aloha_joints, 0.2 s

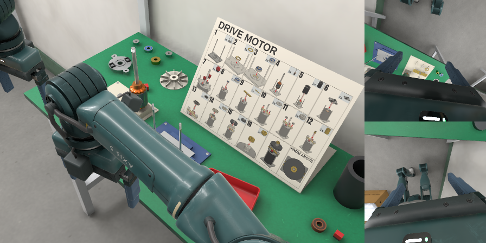R joints 124 57 -91 131 -58 98 -104, 293 -196 1073, 0 0 -100, 0 -100 0, 110. L joints 112 30 -89 103 -69 97 -106, 407 89 1065, 0 0 -100, 0 100 0, 110. Torso joints 349. Base. Camera 55 -473 1587, 61 32 -73, 47 -88 0
[1.953, 0.531, -1.555, 1.795, -1.201, 1.697, -1.849, 1.00, 2.157, 0.997, -1.587, 2.283, -1.015, 1.716, -1.817, 1.00, 0.349, 0.000, 0.000, 0.000]

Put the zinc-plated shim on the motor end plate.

[1.953, 0.531, -1.555, 1.795, -1.201, 1.697, -1.849, 1.00, 2.157, 0.997, -1.587, 2.283, -1.015, 1.716, -1.817, 1.00, 0.349, 0.000, 0.000, 0.000]
